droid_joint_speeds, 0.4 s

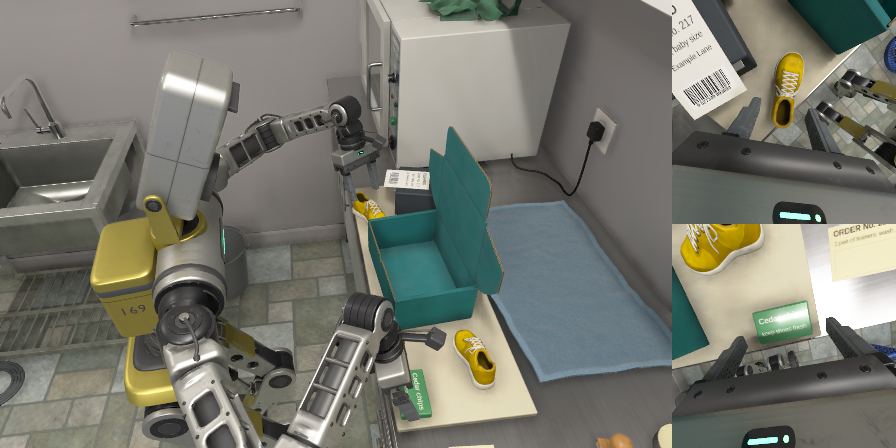R joints 83 76 -67 126 -97 95 57, 395 -309 976, 31 -4 -95, -14 -99 0, 110. L joints 75 53 -51 104 -88 100 -15, 454 216 999, 14 -27 -95, -90 -44 0, 62. Torso joints 351. Base. Camera 225 -728 1746, 12 74 -66, 98 -21 -6

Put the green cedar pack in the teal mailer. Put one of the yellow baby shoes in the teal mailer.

[-0.06, 0.00, -0.03, 0.00, -0.06, -0.06, 0.01, 0.00, -0.06, 0.01, -0.02, 0.04, -0.05, -0.06, 0.05, 0.43, 0.000, 0.000, 0.000, 0.000]
